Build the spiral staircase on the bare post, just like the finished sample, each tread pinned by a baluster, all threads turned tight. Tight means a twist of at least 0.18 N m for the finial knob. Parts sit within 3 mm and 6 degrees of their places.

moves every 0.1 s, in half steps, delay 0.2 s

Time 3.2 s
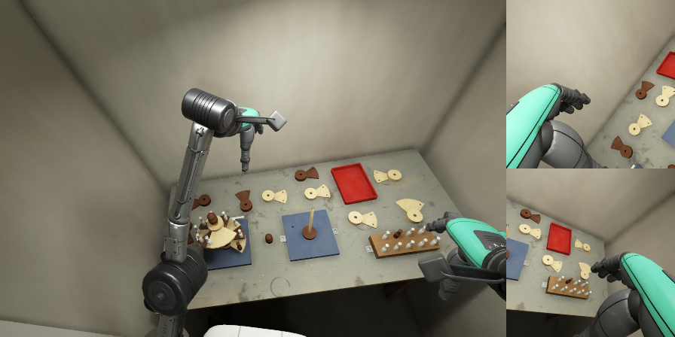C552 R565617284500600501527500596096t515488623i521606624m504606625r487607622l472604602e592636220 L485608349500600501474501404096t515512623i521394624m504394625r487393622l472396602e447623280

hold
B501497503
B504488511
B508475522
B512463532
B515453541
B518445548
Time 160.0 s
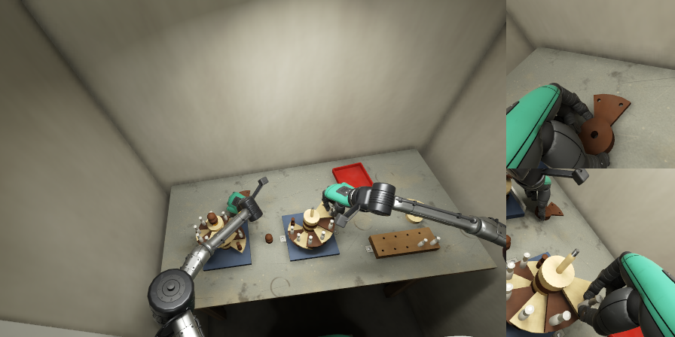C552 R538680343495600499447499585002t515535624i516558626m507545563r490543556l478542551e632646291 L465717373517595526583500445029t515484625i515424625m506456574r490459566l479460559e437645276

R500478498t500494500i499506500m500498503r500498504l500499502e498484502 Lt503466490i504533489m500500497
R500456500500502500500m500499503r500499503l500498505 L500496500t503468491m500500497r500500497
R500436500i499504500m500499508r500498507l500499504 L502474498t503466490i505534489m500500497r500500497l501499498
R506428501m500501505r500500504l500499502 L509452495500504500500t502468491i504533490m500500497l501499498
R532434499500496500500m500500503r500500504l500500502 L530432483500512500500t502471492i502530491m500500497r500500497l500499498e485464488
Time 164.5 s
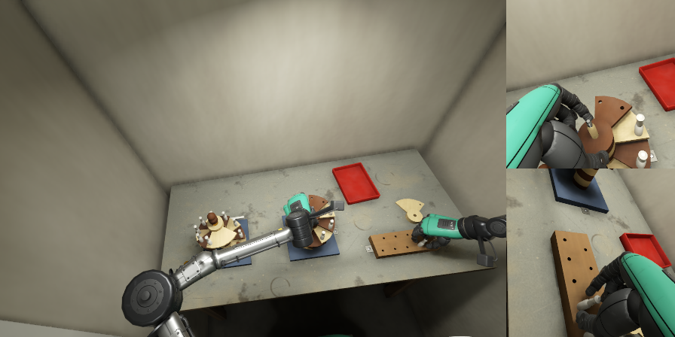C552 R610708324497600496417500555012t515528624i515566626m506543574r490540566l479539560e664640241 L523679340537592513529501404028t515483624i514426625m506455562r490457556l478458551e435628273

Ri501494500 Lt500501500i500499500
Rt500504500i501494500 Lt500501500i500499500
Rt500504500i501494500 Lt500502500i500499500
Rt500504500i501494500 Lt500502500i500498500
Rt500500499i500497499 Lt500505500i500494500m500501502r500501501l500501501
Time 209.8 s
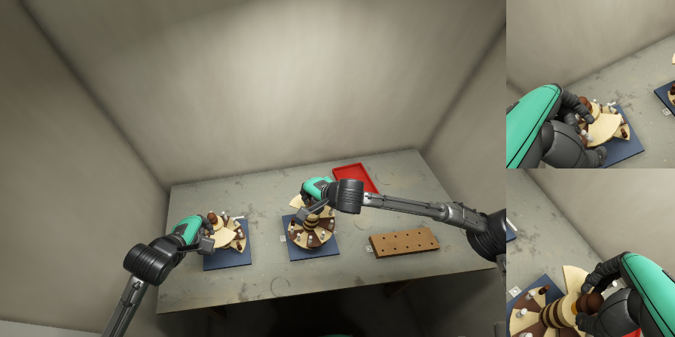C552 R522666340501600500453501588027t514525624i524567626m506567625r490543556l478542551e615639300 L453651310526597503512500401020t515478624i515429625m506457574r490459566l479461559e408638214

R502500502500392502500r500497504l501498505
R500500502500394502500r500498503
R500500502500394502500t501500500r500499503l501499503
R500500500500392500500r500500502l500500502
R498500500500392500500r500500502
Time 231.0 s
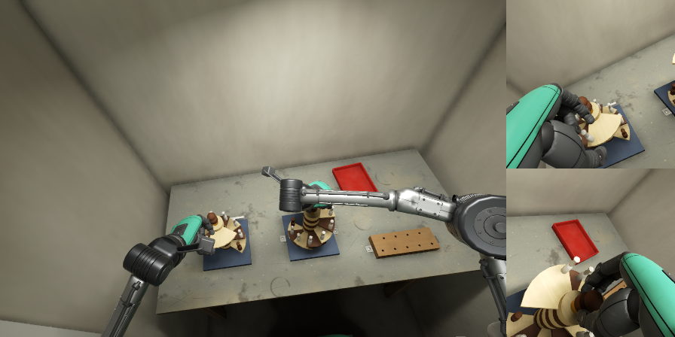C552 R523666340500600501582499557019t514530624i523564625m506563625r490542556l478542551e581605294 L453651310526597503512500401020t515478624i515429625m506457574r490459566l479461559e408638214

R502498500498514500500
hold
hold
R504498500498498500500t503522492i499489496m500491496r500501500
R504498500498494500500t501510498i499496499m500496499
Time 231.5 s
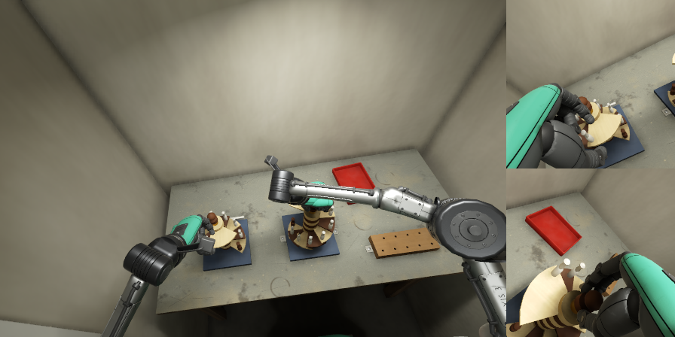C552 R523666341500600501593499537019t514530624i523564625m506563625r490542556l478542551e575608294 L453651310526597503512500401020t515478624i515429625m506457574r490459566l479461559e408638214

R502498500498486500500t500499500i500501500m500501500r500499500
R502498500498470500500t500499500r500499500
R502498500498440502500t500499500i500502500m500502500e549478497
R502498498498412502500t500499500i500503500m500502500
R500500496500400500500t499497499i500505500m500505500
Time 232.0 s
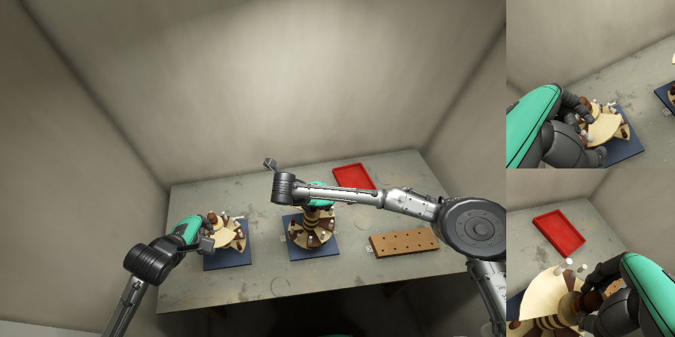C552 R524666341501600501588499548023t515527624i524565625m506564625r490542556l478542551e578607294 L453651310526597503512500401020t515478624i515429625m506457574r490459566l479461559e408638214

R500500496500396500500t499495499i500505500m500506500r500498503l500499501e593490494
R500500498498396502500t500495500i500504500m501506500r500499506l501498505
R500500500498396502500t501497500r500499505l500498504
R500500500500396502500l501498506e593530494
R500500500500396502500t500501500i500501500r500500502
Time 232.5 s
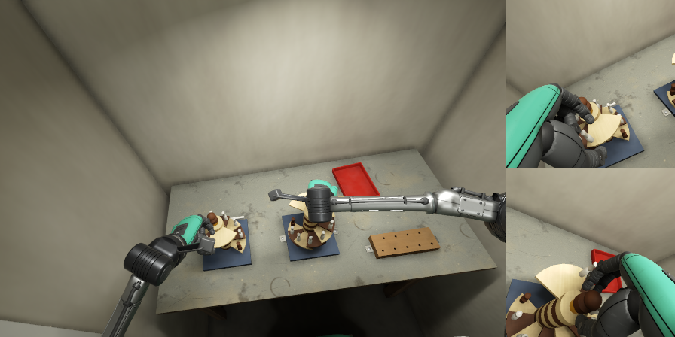C552 R524666340501600500520500598034t514522624i524570625m506571625r490540559l478541552e600604293 L453651310526597503511500401020t515478624i515429625m506457574r490459566l479461559e408638214

R500500500500398500500r500500502l501500504
R502500500500402500500r500500502l500500502
R502500502498402502500r500500502e531552507
R500500502498402502500r500500502l500500501e516572520
R500500502498400502500
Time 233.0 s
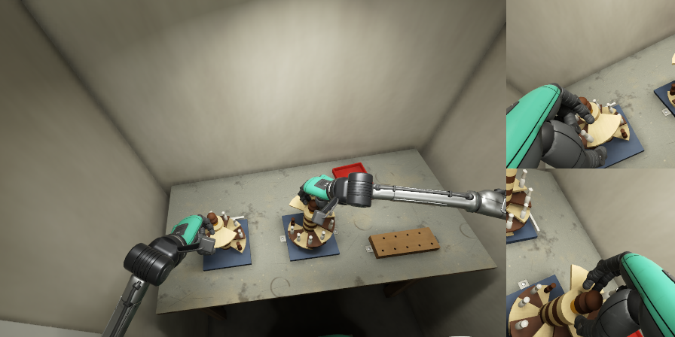C552 R524666340501600501433500574036t515522624i524572625m507572625r490540564l479539559e620615293 L453651310526597503512500401020t515478624i515429625m506457574r490459566l479461559e408638214

R502504502498398502500
R500500502498396502500
R498500500498396502500r500500501
R498500500498396500500e407518526
R498502500500398500500
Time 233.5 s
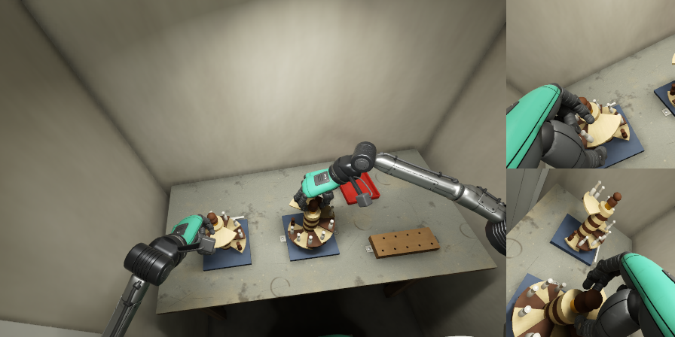C552 R524666340501600501400501492036t515522624i524572625m507572625r490540565l479539560e616631299 L453651310526597503512500401020t515478624i515429625m506457574r490459566l479461559e408638214

R498500500500412500500e402490510
R498500498498434500500
R500498498500458498500
R502500500500474498500
R502500500
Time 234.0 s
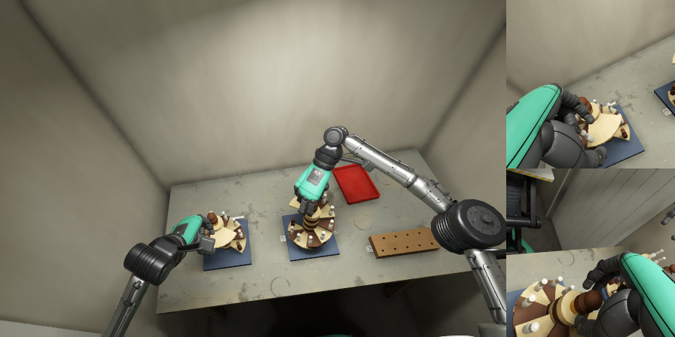C552 R523666340500600500438500422036t515522624i524572625m507572625r490540566l479539560e592632303 L453651310526597503512500401020t515478624i515429625m506457574r490459566l479461559e408638214

R500500500500496500500
hold
hold
R500500500500504500500t500503500i500497500m500496500
R500500500500510500500t500509500i500491500m500491500
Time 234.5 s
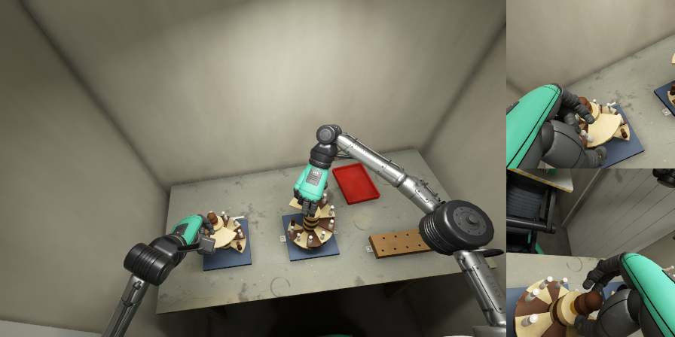C552 R523666340500600500448500415036t515522624i524572625m507572625r490540566l479539560e587632303 L453651310526597503512500401020t515478624i515429625m506457574r490459566l479461559e408638214

R500500500500522500500t500511500i500489500m500489500
R500500500502538500500t501502500i499500500m500499500
R502500500502564498500t501509497i499499499m499499498r500500498l500500498e581496495
R502500500500588500500t503519493i499494497m499494496r500500497
R502498498500600500500t503525491i499489497m499490496l501500497e607488477
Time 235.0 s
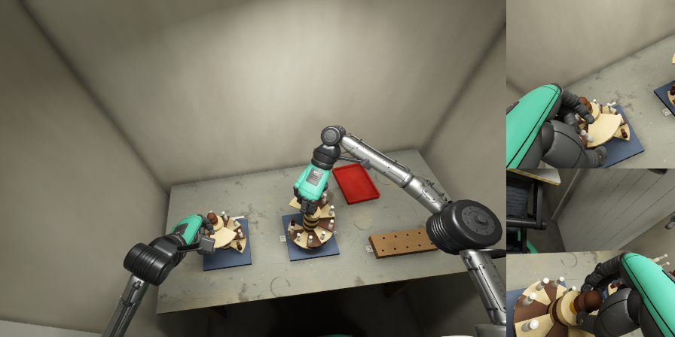C552 R523666340500600500435500424022t514527625i524564625m507564625r490540566l479539560e593633304 L453651310526597503512500401020t515478624i515429625m506457574r490459566l479461559e408638214

R500498498502602502500m500489496r500500497
R498496498502602500500t503523492i498488497m500488496r500500497l501501497e578464468
R498496498500602500500m500487496
R498496498500600502500t504524491i498488496r500500497l500500498e535440470
R498498498502598502500r500500497l500500498
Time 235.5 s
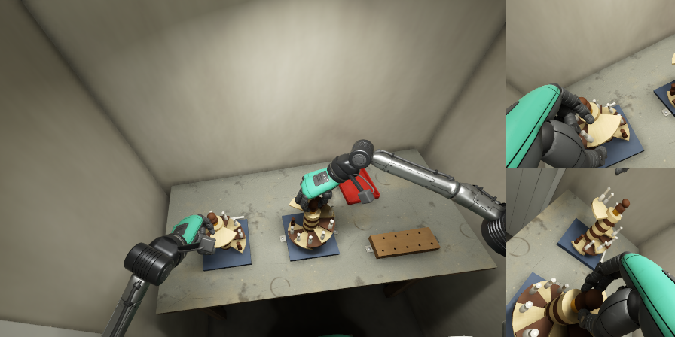C552 R524666340501600501400501501019t514531623i524565625m506565624r490540562l479539556e617628298 L454651310526597503512500401020t515478624i515429625m506457574r490459566l479461559e408638214

R498498498502598500500
R498498500500598498500r500501497l500501498
R498498500500600498500
R498498500500602498500e432446501
R498498500500604498500r499501499l500501499
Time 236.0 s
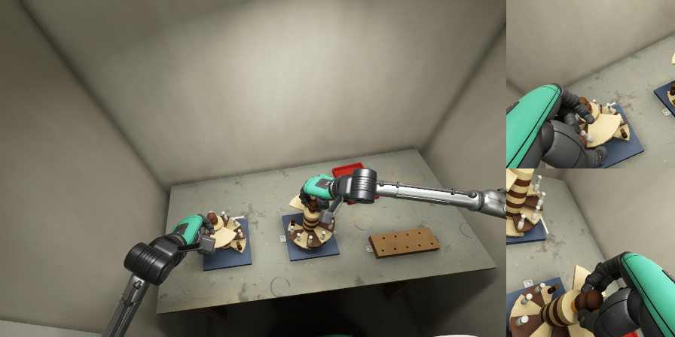C552 R524666340500600500438500579019t514530623i524564625m506564625r491540558l479540553e619613292 L453651310526597503512500401020t515478624i515429625m506457574r490459566l479461559e408639214

R500498500500604498500e407462504
R500498502500604498500
R500498502500604496500r500502499
R502498502500604496500t504522492i498490497m500489495l500500499e399502503
R502498502500602498500t504525491i498489497m500488495
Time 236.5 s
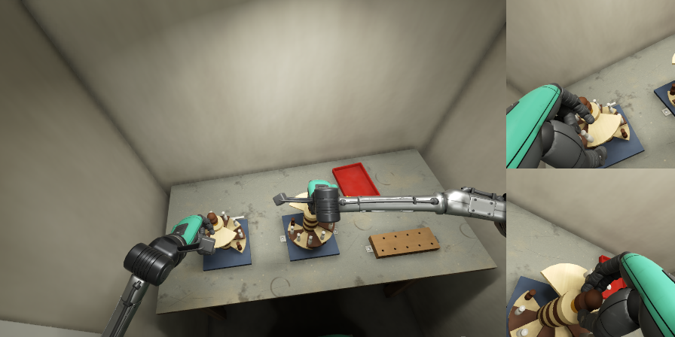C552 R524666340499600500526500597019t514530623i524564625m506564625r490541557l478542552e599603293 L453651310526597503512500401020t515478624i515429625m506457574r490459566l479461559e408638214

R502496502500586498500
R502496500498566498500
R502498500498544498500e462512498
R504498500498526500500
R502496500500512500500
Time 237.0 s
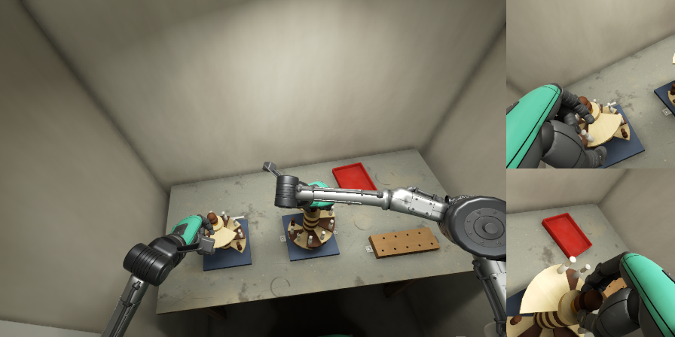C552 R523666340500600501588500548019t514530624i523564625m507564625r490543556l478542551e578607294 L453651310526597503512500401020t515478624i515429625m506457574r490459566l479461559e408638214

hold
Rt503524491m499489495
Rt503519494i499492497m499492496
Rt502517495i499493498m499492497
Rt501507498i499497499m500497499
R504498500500496500500t501500500i499500500m501500500
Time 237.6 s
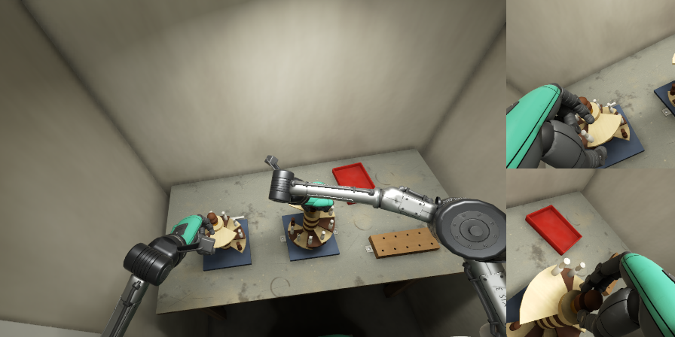C552 R523666340500600501593500537019t514529624i524564625m506564624r490543556l478542551e575607294 L453651310526597503512500401020t515478624i515429625m506457574r490459566l479461559e408638214

R504498500500486500500t500499500i500501500m501501500
R502498500500474500500t500499500i500502500m501502500
R500500500500448500500t500500499i500503500m500503500
R500500500500418500500t500497499i500505500m500505500e567476495
R500500498500400500500t500495500i500506500m500506500r500499502l500499501
R500500498498396500500r500498506l501498505e593488494
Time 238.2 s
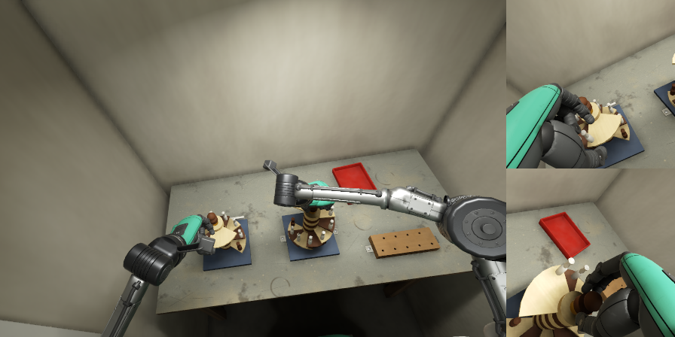C552 R524666341500600501583499556025t515525624i523566625m507566625r490543556l478542551e580606294 L453651310526597503512500401020t515478624i515429625m506457574r490459566l479461559e408638214

R500498498498396502500r500498504l500499504
R500500498500398502500t500499500r500499507l501499506
R500500500500398502500r500499505e595526494
R500500500500398502500r500499505l501499504
R500498500500398502500r500500502l500500502
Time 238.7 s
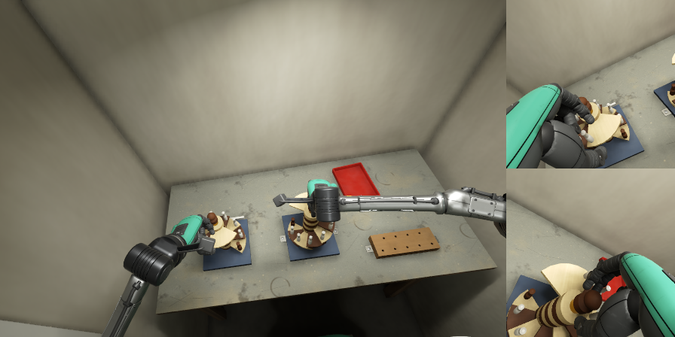C552 R524666340501600500504500600036t515521624i523572625m507572625r490541561l478540555e604604293 L453651310526597503511500401020t515478624i515429625m506457574r490459566l479461559e408638214

R500500500500400502500e556552502
R500500502498402502500
R500500504498404502500
R502502504498402502500e497582526
R502502502498398502500
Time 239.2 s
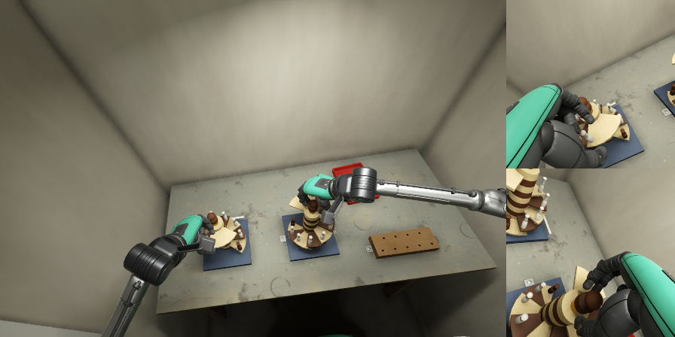C552 R523666340501600501423500564036t515521624i523572625m507572625r490540566l479539559e621616293 L453651310526597503512500401020t515478624i515429625m506457574r490459566l479461559e408638214

R500502500498396500500
R498500500500396500500
R498500500500396502500e410520529
R498502500500396502500
R498500500500408500500e398494513
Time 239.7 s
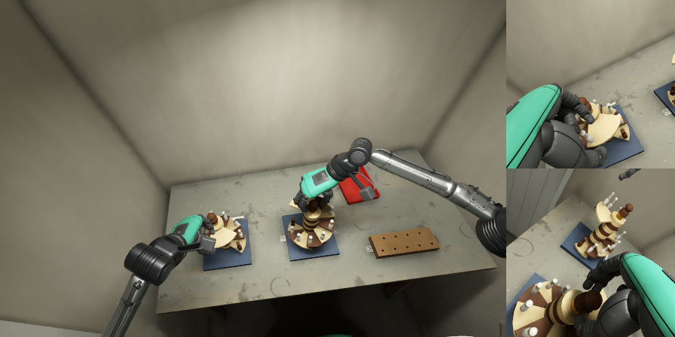C552 R524666340501600500403501477036t515521624i523572625m507572625r490541566l479539559e612632300 L453651310526597503512500401020t515478624i515429625m506457574r490459566l479461559e408638214

R500500498500430498500
R500498500500454498500
R500498500500472500500
R502500500500486500500
R502502500500494498500
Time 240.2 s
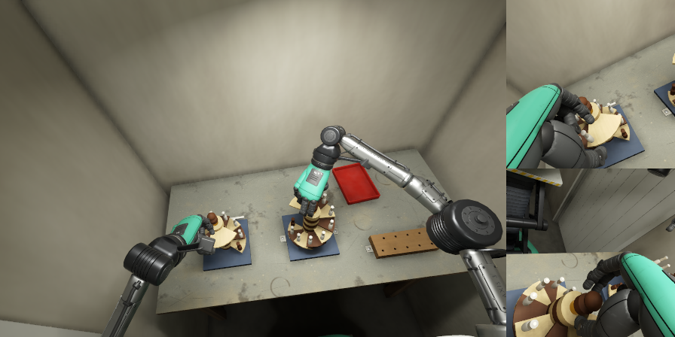C552 R523666340500600500442500418036t515521624i523572625m507572625r490541566l479539559e590632303 L453651310526597503512500401020t515478624i515429625m506457574r490459566l479461559e408639214

hold
hold
Ri500501501
R500498500500504500500t500505501i500495501m500495501
R500498500500510500500t500511500i500490500m500489500
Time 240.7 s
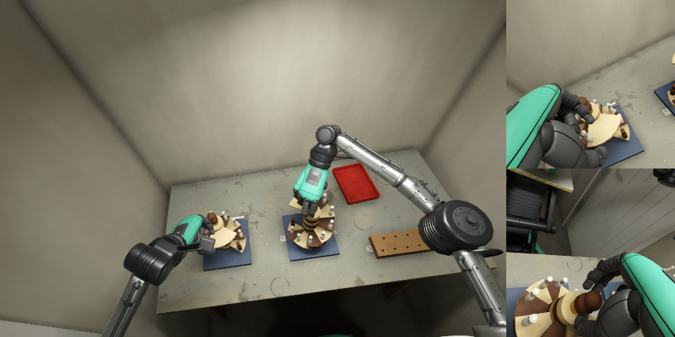C552 R523666340500600500448500414036t515521624i523572625m507572625r490541566l479539559e587632303 L453651310526597503512500401020t515478624i515429625m506457574r490459566l479461559e408639214

R500500500500522500500t500511500i500489499e532496497
R500500500502538500500t500505500i500493500m500494500
R502500500502564500500t501504499i500498499m499499499
R502500500500588500500t503516495i499493497m499494497r500500498l500500498e604500487
R504498500500600500500t504526491i498489496m499490495r500500497l501500497
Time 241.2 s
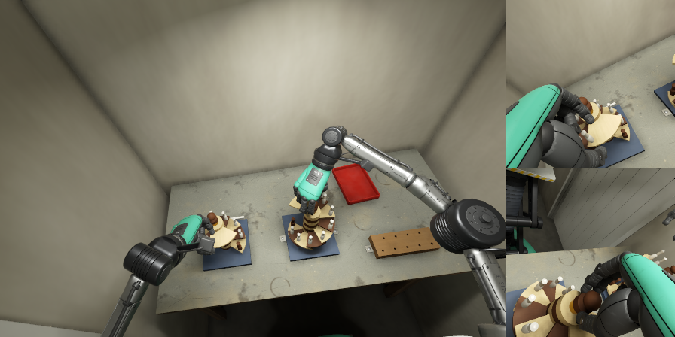C552 R523666340501600501431501428022t514527625i524564626m507563626r490541566l479539559e593632303 L453651310526597503512500401020t515478624i515429625m506457574r490459566l479461559e408638214

R502498498502602500500t505527490i498487496m499488495e596478472
R500496498502602502500t505526490i498485495m500487494r500500497l501501497
R500496498502602502500i498484495r500500497e560448468
R500496498502602500500m500487495l500500498
R498496496500600500500i497485495r500500497l500500498
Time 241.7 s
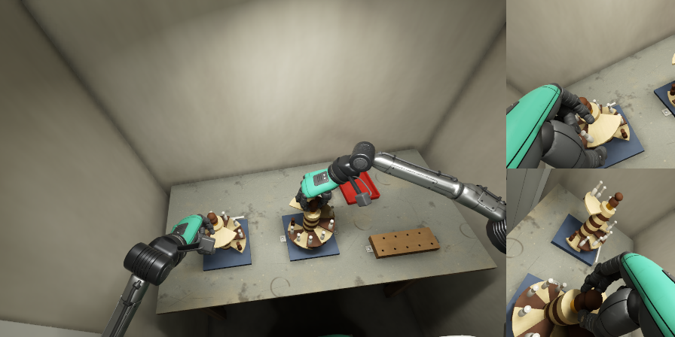C552 R524666341501600500400501510018t514530624i524564625m506563625r490540562l479540556e617628298 L453651310526597503512500401020t515478624i515429625m506457574r490459566l479461559e408638214

R498498496500598500500
R498498498502598500500t505524491i497486495m499488495r500501497l500501498e471436487
R498498498502600498500t506523492i497487496l500501498
R498498498502602498500t506522492m499489495e432446499
R498498500500602498500r499501498l500501499
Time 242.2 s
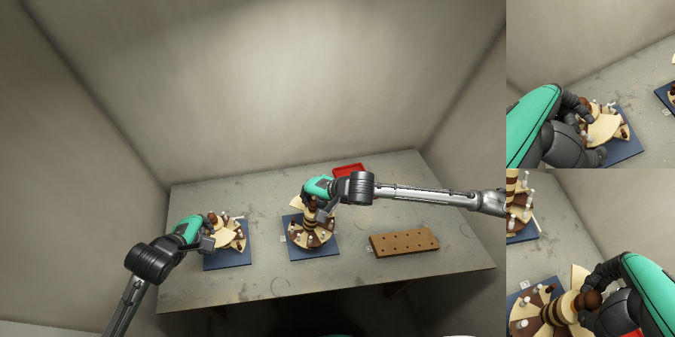C552 R524667340500600500446500584018t513530624i524563625m506563625r490541558l479541553e619612292 L454651311526597503512500401020t515478624i515429625m506457574r490459566l479461559e408638214

R498498500500602498500l500501499e405462502
R498498500500604498500
R498498500500604496500
R500498502500604496500e399502503
R500496502500602498500
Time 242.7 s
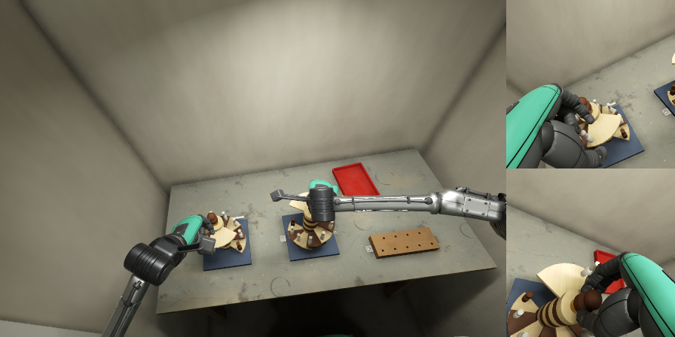C552 R524666340499600500535500594018t515530624i523564625m506562625r490542556l478542551e599602293 L453651310526597503512500401020t515478624i515429625m506457574r490459566l479461559e408638214

R500496500500586498500t503523492m500491497r500501500
R500496502500566498500
R502496502500544498500
R502496500500526498500
R502496500500512500500
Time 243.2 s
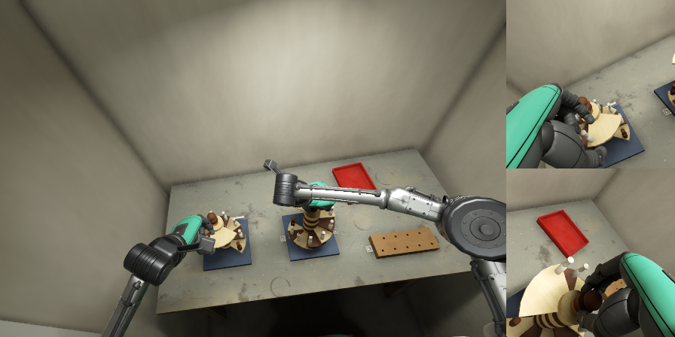C552 R524666340500600500588500548018t514529624i523563625m506562625r490542556l478542551e578606294 L453651310526597503512500401020t515478624i515429625m506457574r490459566l479461559e408638214

Rt504522493i499488496m500492496
hold
Rt504521493
Rt503518494i498491497m499493497
Rt501508498i499496499m500497499
R502498502500496500500t500499500i500501500m500501500
R502498502500486500500t500499500
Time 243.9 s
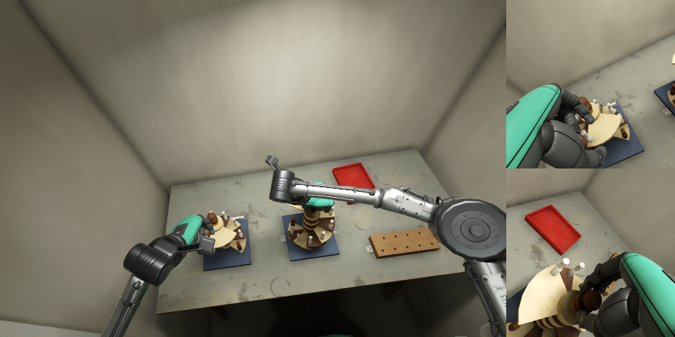C552 R524666340500600500593500537019t514529624i524563625m506562625r490543556l478542551e576607294 L453651310526597503512500401020t515478624i515429625m506457574r490459566l479461559e408638214

R500498500500474500500t500499500i500502500m500502500
R500498500500446500500t500499500i500503500m500503500
R500500500500418500500t500497500i500505500m500505500
R500500498500402502500t500494500i500507500m500510500r500498503l500499501
R500500498500398502500t501495500m500507500r500498506l501498505e593488494
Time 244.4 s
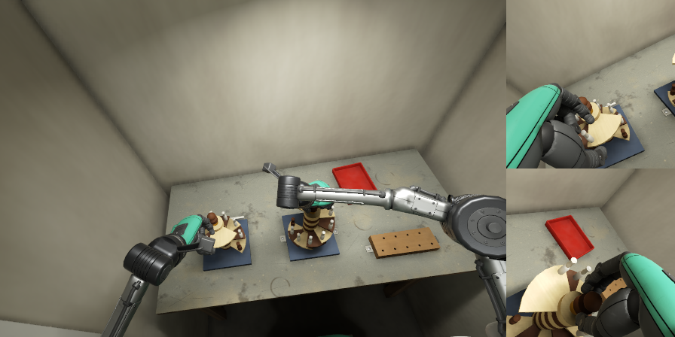C552 R524666341501600500578499563025t514525624i524566625m506565625r490543556l478542551e580606294 L453651310526597503512500401020t515478624i515429625m506457574r490459566l479461559e408638214

R498500498500396500500t501498500r500499505l500498504
R498500498500396500500r500500503l501498506
R500500500500398502500r500500502e593530496
R502500500498398502500r500500502l501499504
R502500500498398502500r500500502e571542496
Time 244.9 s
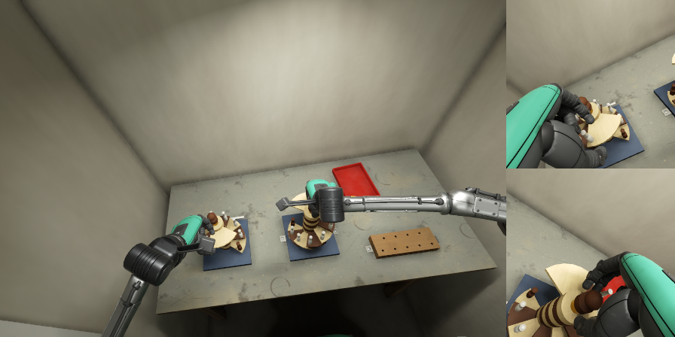C552 R523666340501600500495500600037t515521624i524572625m506573625r490541562l478539557e604605293 L453651310526597503512500401020t515478624i515429625m506457574r490459566l479461559e408638214

R500500502500400502500r500500502
R500500502500402502500r500500502
R500500502498404502500
R502500502498402502500e495578526
R502502502498398500500r500499501
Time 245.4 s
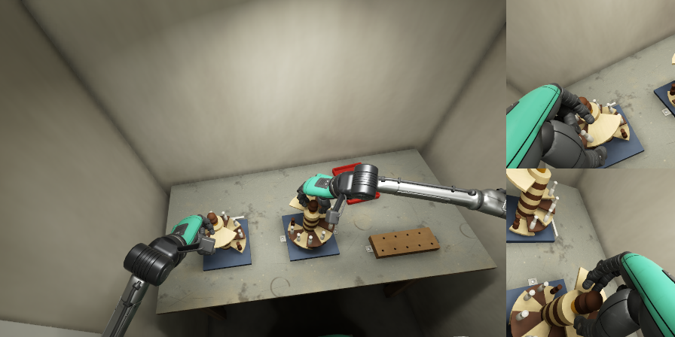C552 R523666340501600501418500557036t515521624i524572625m506573625r490541565l479539559e621616293 L453651310526597503512500401020t515478624i515429625m506457574r490459566l479461559e408638214

R500502502500396500500
R498500500500396502500
R498500500498396502500
R500502500498396500500e395506523
R498502498500408500500
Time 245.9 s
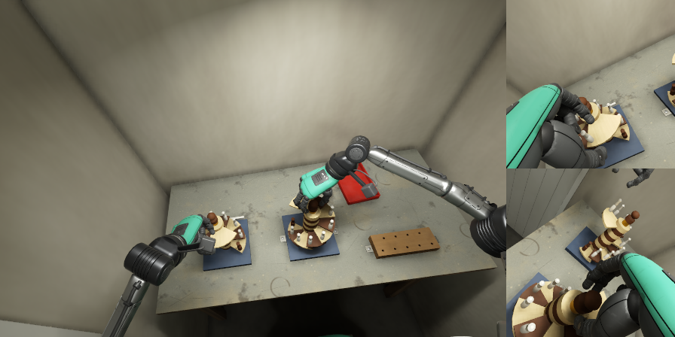C552 R523666340500600500405500468036t515521624i524572625m506573625r490540566l479539560e612632300 L453651310526597503512500401020t515478624i515429625m506457574r490459566l479461559e408638214

R498500500500430500500e415486505
R500498500500454498500
R502498500502472498500
R502500500502486498500
R500500500500494500500
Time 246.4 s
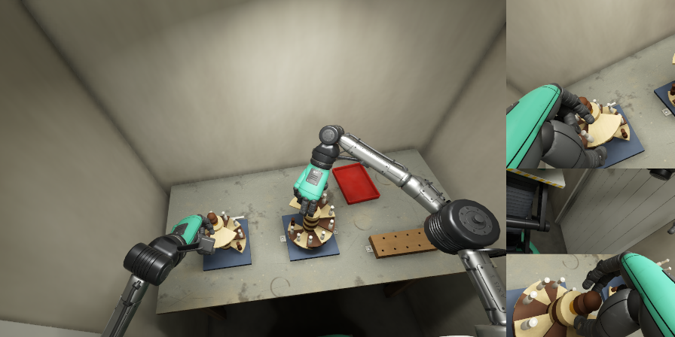C552 R523666340500600500444500417036t515521624i524572625m506573625r490540566l479539560e590632303 L453651310526597503512500401020t515478624i515429625m506457574r490459566l479461559e408638214

hold
hold
Rt500501500i500499500
R500500500500504498500t500507500i500493500m500494500
R500500500500510498500t500512500i500488500m500488500
R502500500500522500500t500506500i500494500m500494500
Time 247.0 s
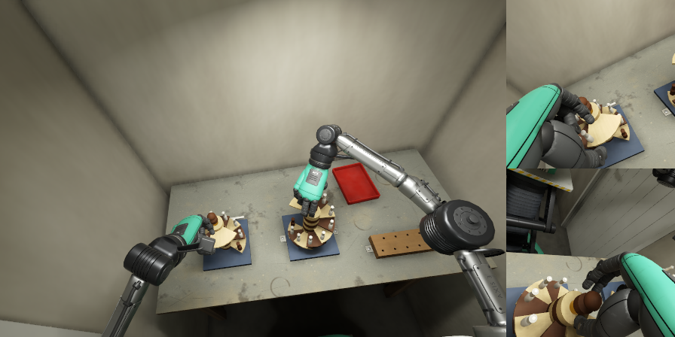C552 R523666340500600500448500415036t515521624i524572625m506572625r490540566l479539560e587632303 L453651310526597503512500401020t515478624i515429625m506457574r490459566l479461559e408638214

R502500500500538500500t501507498i499498499m500498499r500500499l500501499
R502500500502564500500t502516494i498495497m500497497r500500497l500501498e583502495
R500500500502588500500t503525491i498490496m499491495l501500497
R500498498502600500500t503524491i498488496m499490495r500500497l501500497e605488479
R500496498500602502500t503524491i498486496m499488496r500500497
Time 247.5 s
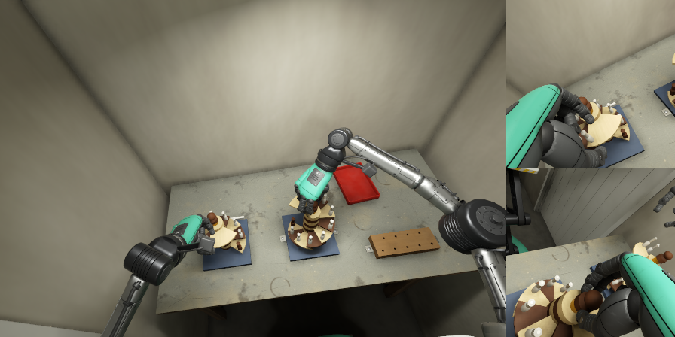C552 R523666341501600501420501440020t515530624i523565625m506565624r490540564l479539558e598633303 L453651311526597503512500401020t515478624i515429625m506457574r490459566l479461559e408638214

R500496498500602502500r500500497l500500498e578462468
R498496500502602500500r500500497l500500498
R498496500502600500500t503524491r500500497l500500498
R498496500500598502500e511434475
R498498500500598502500r500501498l500501498
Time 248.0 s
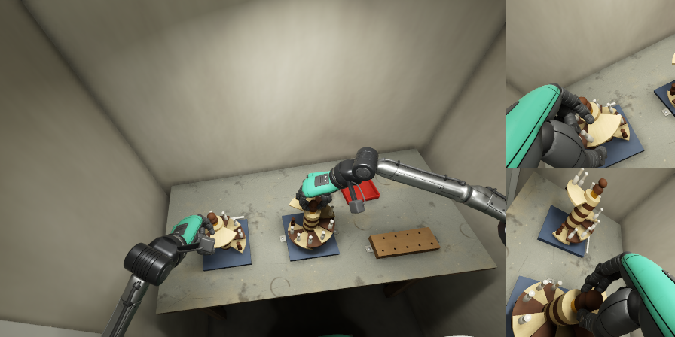C552 R524667340501600501404501528019t515530624i523564625m505564624r490540560l479539554e620625297 L453651310526597503512500401020t515478624i515429625m506457574r490459566l479461559e408638214

R498498500500598500500
R498498500500600500500
R498498500500602498500t503525491r500501499l500501499e432450501
R500498500500604498500
R500498502500604498500e407466504
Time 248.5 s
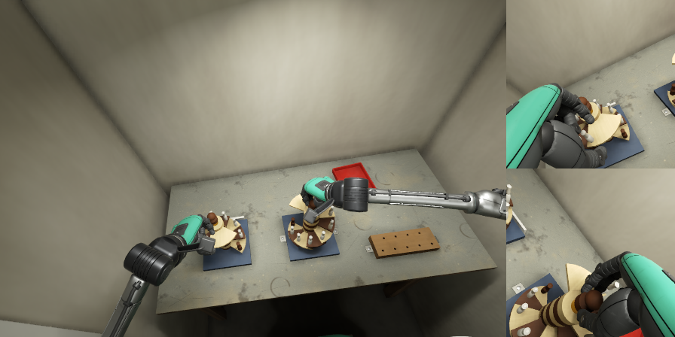C552 R524667340500600500462500592019t515530624i523563625m505564624r490540558l479540552e617610292 L453651310526597503512500401020t515478624i515429625m506457574r490459566l479461559e408638214

R500498502500604498500r499501499l500501499
R502498502498604498500e401492505
R502498502498604498500
R502498500498602498500r500502499e407512502
R504498500498588498500
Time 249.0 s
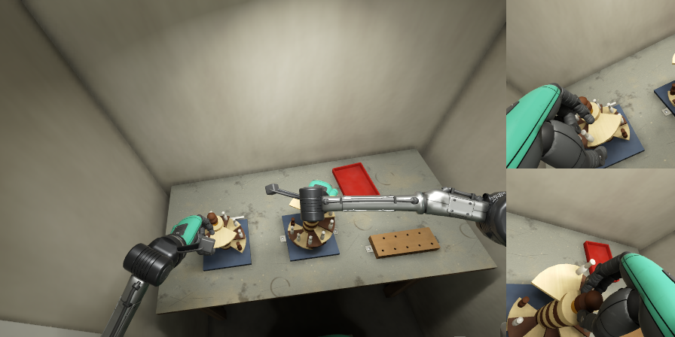C552 R523666341500600501552499586019t514530624i523563625m505564624r490542556l478542551e594603293 L453651310526597503512500401020t515478624i515429625m506457574r490459566l479461559e408638214

R504498498498566500500
R504498498498544500500
R504496498498526500500
R502496498498514500500
hold
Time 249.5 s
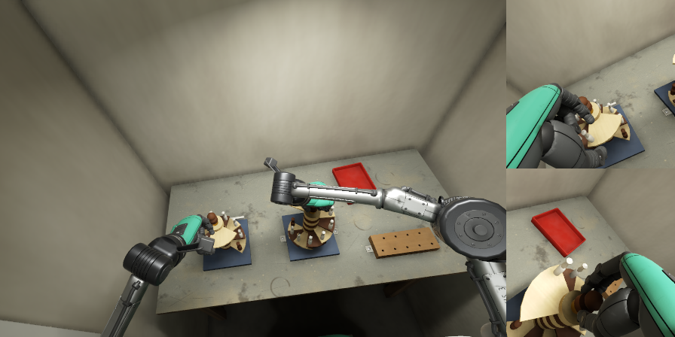C552 R523666341500600501592499540019t514529624i523563625m505564624r490543556l478542551e577607294 L453651310526597503512500401020t515478624i515429625m506457574r490459566l479461559e408638214

hold
R504498498498498500500t503522492i499490497m500491496
Rt501510498i499496499m500496499
R504496498498496500500t500499500i500501500m500501500
R502496500498494500500
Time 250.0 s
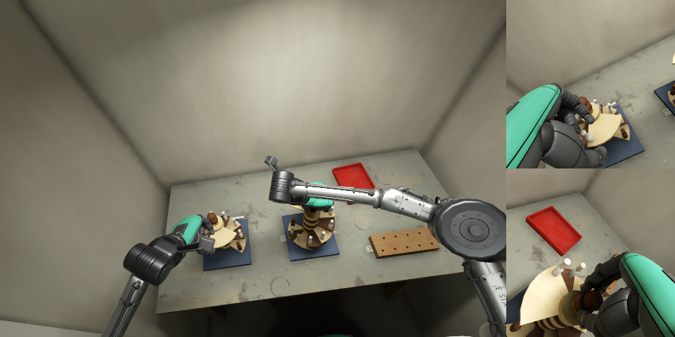C552 R523666341500600501593499538019t514529624i524563625m505564624r490543556l478542551e575608294 L453651310526597503512500401020t515478624i515429625m506457574r490459566l479461559e408638214

R502498498498486500500t500499500i500502500m500502500
R500500498498470502500t500500499i500503500m500503500
R500500498498440502500t500497499i500505500m500505500e547478497
R500500498498414500500t500495499i500506500m500506500r500499502l500499501
R500500498500400500500t500494500i500505500r500498506l501498505
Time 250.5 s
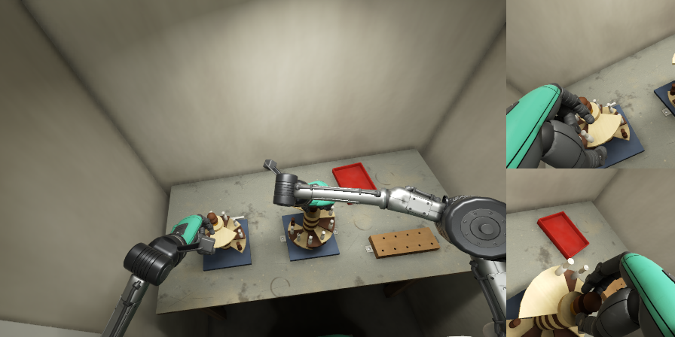C552 R524666341500600501585499553026t514525624i523566625m505566625r490543556l478542551e578606294 L453651310526597503511500401020t515478624i515429625m506457574r490459566l479461559e408638214

R500500498500396502500t501497501m501503501r500498504l500498504e593490494
R500500498500398502500t501500501r500498506l501498506
R500500498500398500500i500501500r500499505
R500500500500398500500r500499505l501500504e591530496
R500500500498398502500r500500502l500500502
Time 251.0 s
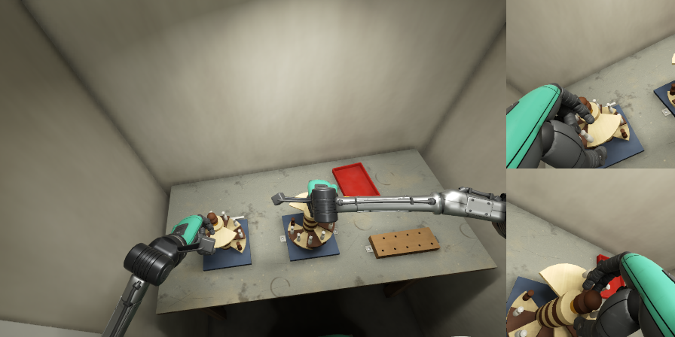C552 R524666340501600501510499600036t515520625i523571625m506572625r490541562l478539556e600603293 L453651310526597503511500401020t515478624i515429625m506457574r490459566l479461559e408638214

R500500500498400502500r500500501
R502500502498402502500
R502500504498402502500r500500501
R500500504498402502500
R500502502498400502500
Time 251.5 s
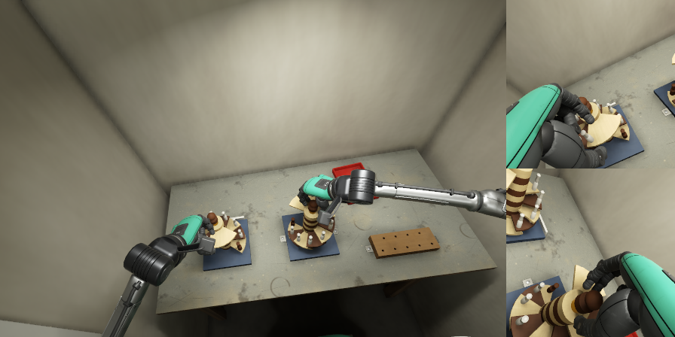C552 R524666340501600501426501568036t515521625i524572625m506572626r490540566l478539559e620614293 L453651310526597503512500401020t515478624i515429625m506457574r490459566l479461559e408638214

R500502500498398502500
R500502500498398502500
R500500502500396502500
R498500500500396500500
R498502500500398500500e395506521
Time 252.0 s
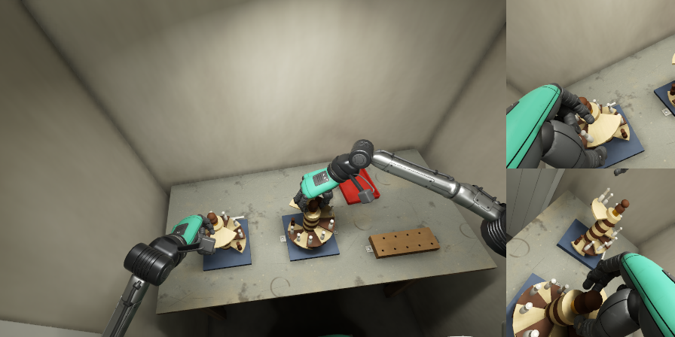C552 R524666340501600500402501482036t515521625i524572625m506572626r490540566l478539559e615630299 L453651310526597503512500401020t515478624i515429625m506457574r490459566l479461559e408638214

R498502498500414500500
R500500500500434500500e419488503
R500498500500456498500
R500498500500474498500
R502502498500488498500
